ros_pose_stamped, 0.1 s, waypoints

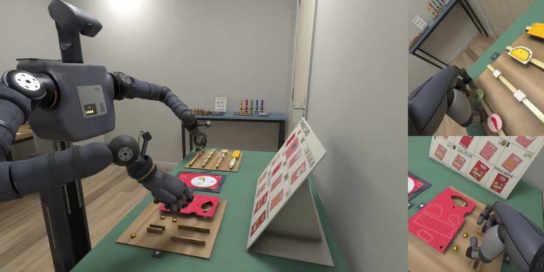R 521 -183 59, -16 32 -93, 97 20 -9, 17, tips 17 25 106, 17 70 107, 7 44 75, -10 40 66, -21 39 60. L 388 456 15, 0 0 -100, -14 -99 0, 17, tips 17 -24 107, 17 -69 108, 6 -43 74, -10 -40 66, -22 -39 59. Camera 798 -727 412, -31 92 -24, 95 31 -2
right_pose: {position: {x: 0.5209, y: -0.1826, z: 0.0591}, orientation: {x: -0.626, y: -0.758, z: -0.074, w: 0.164}}
right_gripper: {position: 0.0171}
right_thumb: {thumb_x: 0.0172, thumb_y: 0.0245, thumb_z: 0.1062}
right_index: {index_x: 0.0171, index_y: 0.0696, index_z: 0.1073}
right_middle: {middle_x: 0.0066, middle_y: 0.0437, middle_z: 0.0747}
right_ring: {ring_x: -0.0098, ring_y: 0.0402, ring_z: 0.0659}
right_little: {little_x: -0.0213, little_y: 0.0392, little_z: 0.0595}
left_pose: {position: {x: 0.3879, y: 0.4559, z: 0.0150}, orientation: {x: -0.997, y: 0.072, z: -0.001, w: 0.000}}
left_gripper: {position: 0.0171}
left_thumb: {thumb_x: 0.0168, thumb_y: -0.0243, thumb_z: 0.1067}
left_index: {index_x: 0.0169, index_y: -0.0693, index_z: 0.1077}
left_middle: {middle_x: 0.0064, middle_y: -0.0435, middle_z: 0.0740}
left_ring: {ring_x: -0.0099, ring_y: -0.0404, ring_z: 0.0657}
left_little: {little_x: -0.0216, little_y: -0.0389, little_z: 0.0594}

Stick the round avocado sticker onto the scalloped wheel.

right_pose: {position: {x: 0.5207, y: -0.1826, z: 0.0588}, orientation: {x: -0.630, y: -0.755, z: -0.076, w: 0.164}}
right_gripper: {position: 0.0173}
right_thumb: {thumb_x: 0.0175, thumb_y: 0.0243, thumb_z: 0.1062}
right_index: {index_x: 0.0169, index_y: 0.0690, index_z: 0.1082}
right_middle: {middle_x: 0.0066, middle_y: 0.0437, middle_z: 0.0748}
right_ring: {ring_x: -0.0098, ring_y: 0.0402, ring_z: 0.0660}
right_little: {little_x: -0.0211, little_y: 0.0394, little_z: 0.0590}
left_pose: {position: {x: 0.3891, y: 0.4571, z: 0.0086}, orientation: {x: -0.997, y: 0.075, z: -0.002, w: -0.001}}
left_gripper: {position: 0.0134}
left_thumb: {thumb_x: 0.0168, thumb_y: -0.0268, thumb_z: 0.1062}
left_index: {index_x: 0.0169, index_y: -0.0668, index_z: 0.1072}
left_middle: {middle_x: 0.0064, middle_y: -0.0435, middle_z: 0.0730}
left_ring: {ring_x: -0.0099, ring_y: -0.0404, ring_z: 0.0658}
left_little: {little_x: -0.0213, little_y: -0.0389, little_z: 0.0594}
